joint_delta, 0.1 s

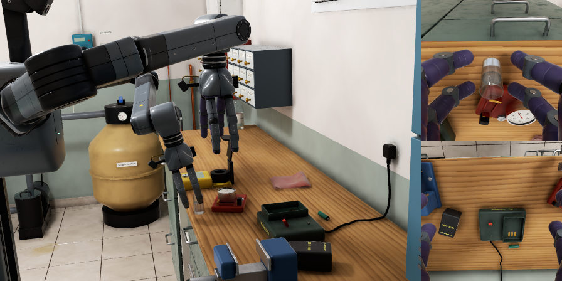R joints 128 66 -114 101 -74 97 123, 547 -286 292, 0 0 -100, 0 100 0, 151, tips 22 -87 176, 22 87 176, -22 87 176, -22 -87 176. L joints 97 29 -111 126 71 -74 9, 499 -40 55, 22 -1 -97, 4 100 0, 43, tips 22 31 176, 22 -32 176, -22 -31 176, -22 31 176. Torso joints 649. Camera 322 -1485 578, 16 96 -23, 98 -18 -5

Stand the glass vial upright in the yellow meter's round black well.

L499500499501498501501482t500488500i500511500m500511500r500489500
